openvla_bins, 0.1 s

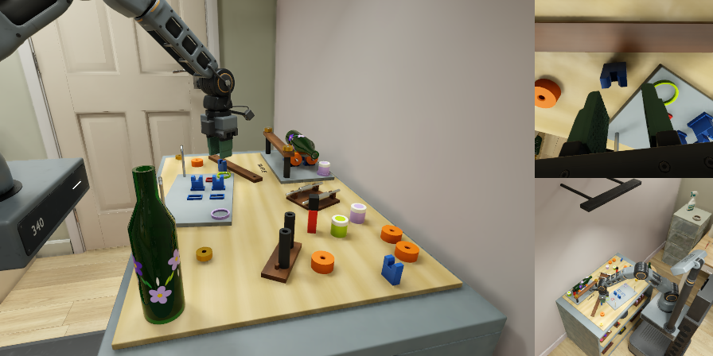R -134 -75 833, -1 93 37, 76 25 -60, 36. Base. Camera 317, 1 -93 -37

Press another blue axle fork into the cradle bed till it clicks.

128 128 131 128 132 130 98 128 128 128
